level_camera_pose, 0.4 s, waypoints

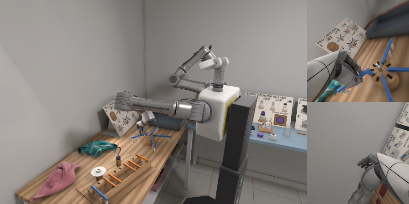R 420 240 1798, -57 -8 82, 73 42 55, 104, tips 9 -10 133, 25 112 135, 7 113 135, -11 113 131. L -84 783 1328, -4 100 6, 54 7 -84, 4, tips 17 -41 134, 26 -60 135, 6 -61 135, -11 -47 60. Base. Camera 893, 0 36 93, 100 0 0
R605560699443492582573542555104t500500500i500500500m500500500r500500500 L479696582496600506554507416004t500500500i500500500m500500500r500500500 B500500500

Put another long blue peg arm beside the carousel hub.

L479697582496600506554507416000t499489496i498505498m500506497
